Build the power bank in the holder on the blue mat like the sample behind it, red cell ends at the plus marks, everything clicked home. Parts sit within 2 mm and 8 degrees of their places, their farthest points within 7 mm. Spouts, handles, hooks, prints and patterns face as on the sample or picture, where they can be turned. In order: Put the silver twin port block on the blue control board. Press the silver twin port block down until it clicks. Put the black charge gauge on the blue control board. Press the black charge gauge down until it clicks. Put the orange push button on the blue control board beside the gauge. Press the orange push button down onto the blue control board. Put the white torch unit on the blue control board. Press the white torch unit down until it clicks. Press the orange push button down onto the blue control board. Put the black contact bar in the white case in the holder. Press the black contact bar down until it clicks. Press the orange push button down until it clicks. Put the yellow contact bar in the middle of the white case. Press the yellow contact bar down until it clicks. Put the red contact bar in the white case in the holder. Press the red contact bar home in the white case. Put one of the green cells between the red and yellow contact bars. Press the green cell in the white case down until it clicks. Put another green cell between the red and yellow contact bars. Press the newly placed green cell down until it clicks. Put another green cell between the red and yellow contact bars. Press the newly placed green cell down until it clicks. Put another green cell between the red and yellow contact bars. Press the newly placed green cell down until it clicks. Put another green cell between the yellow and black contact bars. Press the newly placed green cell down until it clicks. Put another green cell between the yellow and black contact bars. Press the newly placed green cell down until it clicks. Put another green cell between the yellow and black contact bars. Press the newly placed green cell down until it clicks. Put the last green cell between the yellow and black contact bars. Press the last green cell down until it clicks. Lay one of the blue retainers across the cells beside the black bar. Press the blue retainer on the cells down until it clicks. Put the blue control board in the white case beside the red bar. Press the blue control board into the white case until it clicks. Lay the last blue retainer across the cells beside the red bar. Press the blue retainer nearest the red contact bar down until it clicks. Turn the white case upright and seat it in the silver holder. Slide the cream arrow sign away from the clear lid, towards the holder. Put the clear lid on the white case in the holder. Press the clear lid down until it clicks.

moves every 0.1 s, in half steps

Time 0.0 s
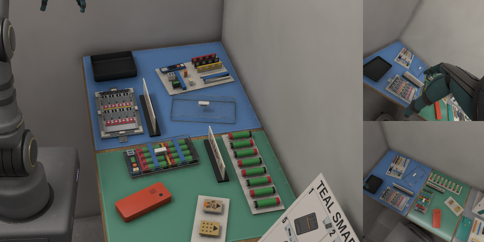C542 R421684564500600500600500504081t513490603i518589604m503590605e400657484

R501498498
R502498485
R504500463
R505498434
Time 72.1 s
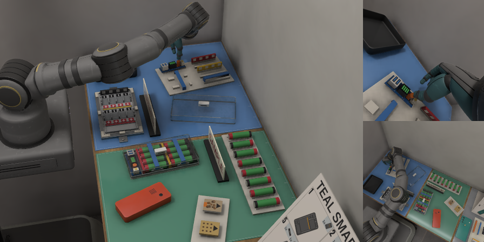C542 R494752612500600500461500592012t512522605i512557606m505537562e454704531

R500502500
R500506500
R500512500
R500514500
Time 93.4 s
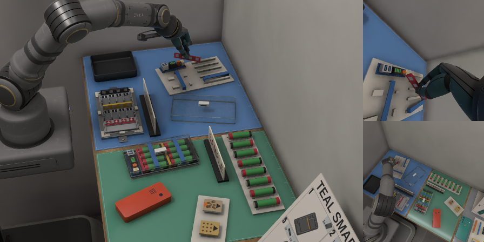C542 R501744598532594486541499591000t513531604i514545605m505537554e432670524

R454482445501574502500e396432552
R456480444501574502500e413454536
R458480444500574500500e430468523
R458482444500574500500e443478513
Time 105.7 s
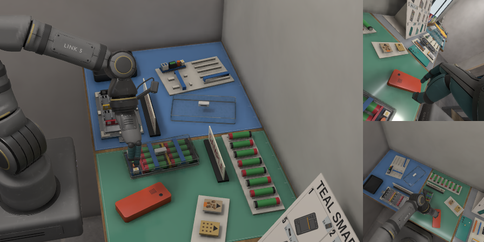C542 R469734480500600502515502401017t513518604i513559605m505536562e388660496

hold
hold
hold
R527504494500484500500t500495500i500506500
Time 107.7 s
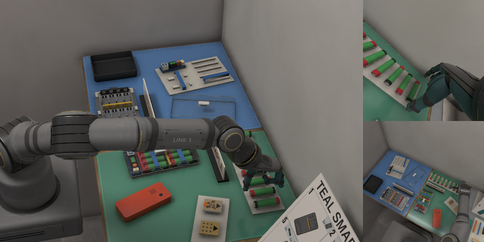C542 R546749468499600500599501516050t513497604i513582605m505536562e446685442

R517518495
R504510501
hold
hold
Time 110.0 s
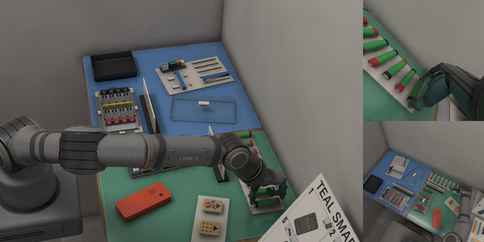C542 R547757467500600500598500521040t513503605i513575605m505536562e449690440

R500502500t500506500i500494500m500500497
Rt500508500i500493500
Rt500508500i500493500m500500497
Rt500508500m500500497
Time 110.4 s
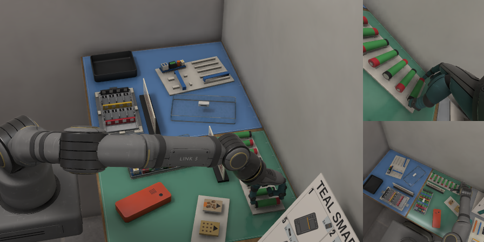C542 R547757467500600500598500521039t513504604i512574605m505536559e449690440

hold
Rm500500497
R502496499
R502474499
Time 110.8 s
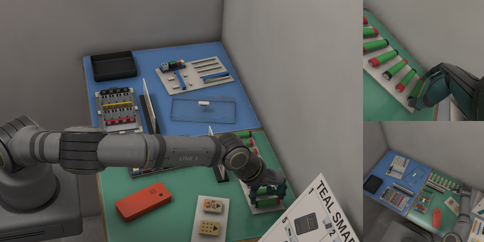C542 R547757466500600500598500521038t513505604i512574605m505537556e449690440

R497448503500502500500m500501498
R473434523500512500500t500508500i501493500
R448434543500524500500t500499500i500501500m500500505
R426444560500532500500
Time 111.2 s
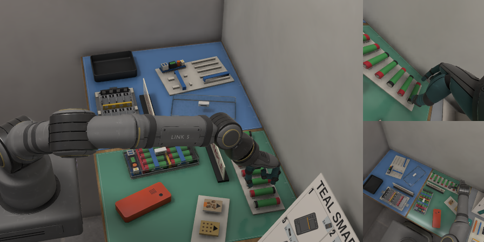C542 R542745471500600500599500511028t513511605i513568605m505537557e444682443

R442466544500526500500m500500505
Rm500500504
R495498504
hold
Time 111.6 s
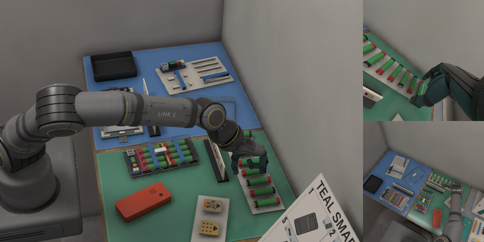C542 R536743476500600500600500503031t513509604i513569605m505537562e438673448

hold
R500472500
R500440500
R493406506
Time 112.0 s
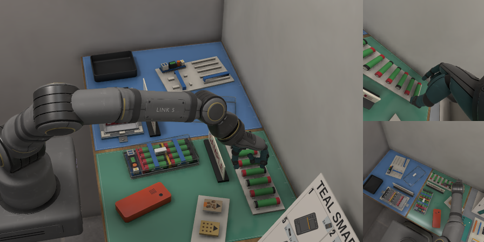C542 R536736476500600500600500503031t513509604i513569605m505537562e437672448

R484392517
R460402541
R437426567
R418448583
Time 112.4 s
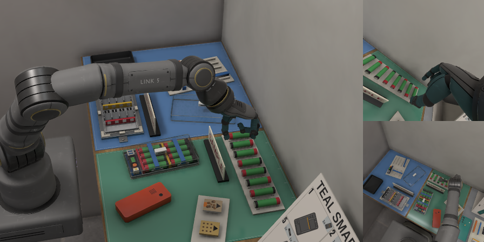C542 R528719484501600500600499503031t513509604i513569605m505537562e430666452

R416458588
R425468577
R442476563
R465486538
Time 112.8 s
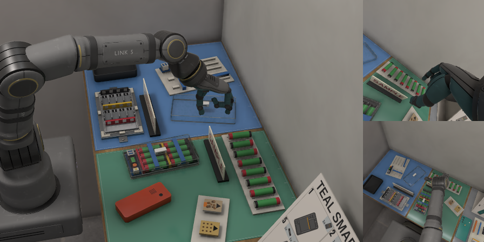C542 R516714497501600499600499503031t513509604i513569605m505537562e418659461

hold
hold
hold
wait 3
R501500498
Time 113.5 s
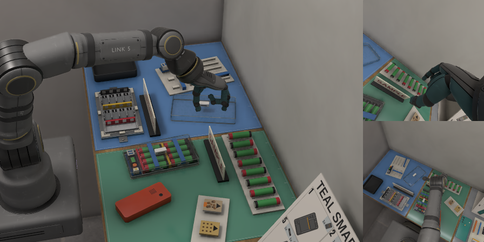C542 R514713499500600500600500503031t513509604i513569605m505537562e417658462

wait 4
R502498499
R499494498499500498500
R499486498e489496505
R497480497501498496500e483496507
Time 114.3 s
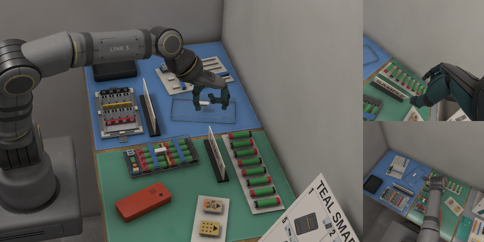C542 R514712498501600499600499503031t513509604i513569605m505537562e416658462

R495474497501498496500e479494508
R493470498502496493500e475494507
R491468498500496494500e474492512
R492468500500494494500e472494519
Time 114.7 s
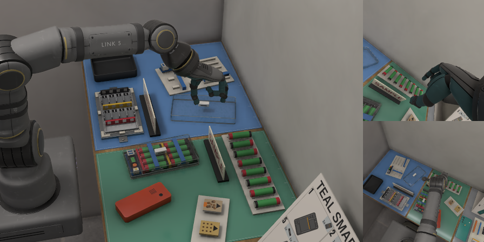C542 R512706498505600500600495505031t513509604i513569605m505537562e412657464

R490472503498494494500e473494523
R493478504497494497500e477494528
R493486506495494497500e481494529
R497494509496492499500e486494531
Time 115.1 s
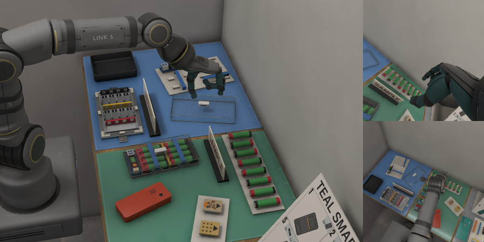C542 R511702499508600498599492509031t513509604i513569605m505537562e408656468

R498502509496492501500e493496531
R502510508497492503500e499498532
R504518507497494505500e505500530
R508524506499494504500e508500527
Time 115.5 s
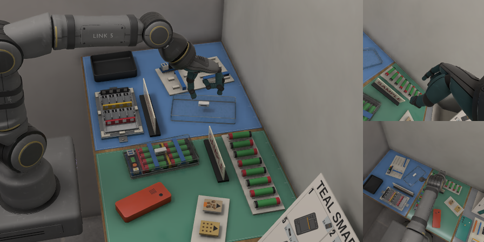C542 R511704501506600496599494514031t513509604i513569605m505537562e407655474

R508528506502494506500e511500522
R509530503502494506500e513500517
R509528502502494508500
R508526500504496505500
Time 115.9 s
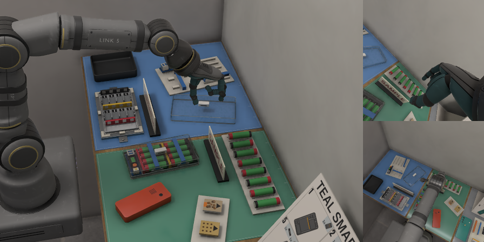C542 R512709502503600497598498518031t513509604i513569605m505537562e409655478

R506522500504496505500
R506518498503498503500
R504514499503498503500
R504508499
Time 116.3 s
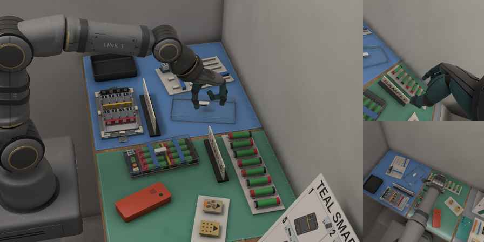C542 R513713502500600500598500520031t513509604i513569605m505537562e412655478

hold
hold
hold
R518516482t500496500i500504500
R535534462t500490500i500510500
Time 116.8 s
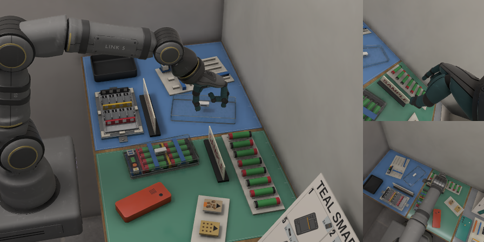C542 R514714500500600500598500520035t513507605i513572605m505537562e412656479

R554556442t500489500i500511500
R565568431501500502500
R571574423
R575576421
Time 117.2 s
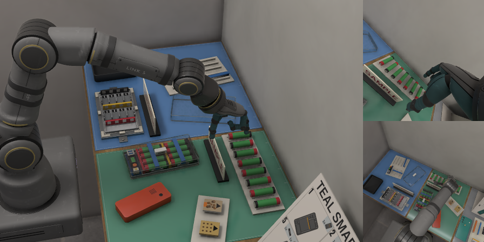C542 R526727488499600500598501520049t513497604i513581605m505537562e424658481

R573576422
R573576422
R571576423
R569574425
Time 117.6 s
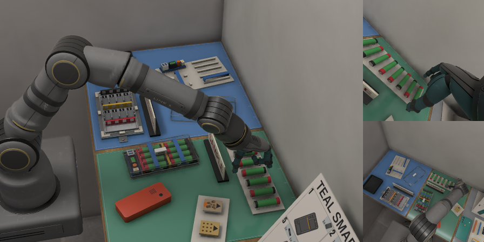C542 R539741474499600500598501520049t513497604i513581605m505537562e440666478

R556570437
R541560456
R522542477499502498500
R508524491
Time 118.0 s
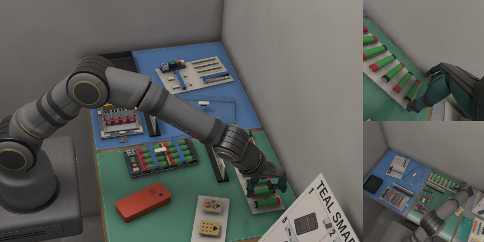C542 R547751466499600500598501519049t513497604i513581605m505537562e450675473

R501510498
R498504501500500500500
R500502500
R500500500
hold
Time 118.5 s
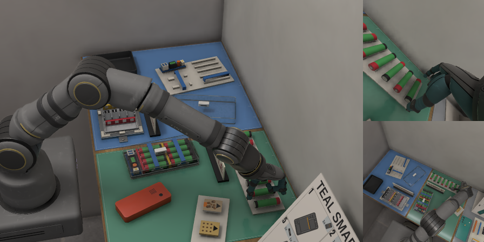C542 R546752466500600500598500519049t513497604i513581605m505537562e451675473

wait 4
R498498501
hold
hold
R500500500
hold
hold
R504502499
